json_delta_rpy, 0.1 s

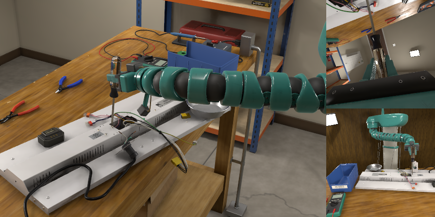R 561 586 226, 87 42 -27, -42 90 5, 25. Camera -632 849 808, 82 -29 -49, -31 -95 3

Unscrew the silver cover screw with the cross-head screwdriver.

{"arm": {"position": {"x": 0.5, "y": 0.5, "z": -0.6}, "rotation": {"roll": -0.5, "pitch": -0.1, "yaw": 1.0}, "grip": 0.00}}
